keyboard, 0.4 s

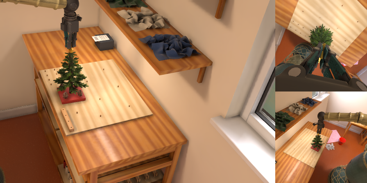R -256 898 1531, 0 100 0, 68 0 -74, 5. Camera 2084, 7 61 79, 99 -12 0

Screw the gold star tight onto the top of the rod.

> q6 z40
